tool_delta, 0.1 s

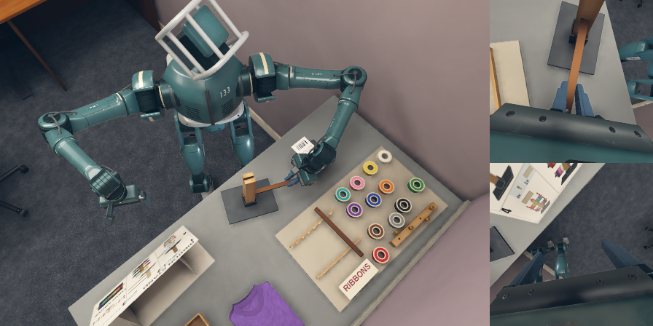R -397 1052 320, 0 100 0, -98 0 -19, 110. L 155 1170 449, -48 87 -13, -28 -1 96, 16. Base. Camera 1274, -1 91 41, 100 1 0

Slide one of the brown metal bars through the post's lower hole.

R500500500 L520500511500500500493 B500500500
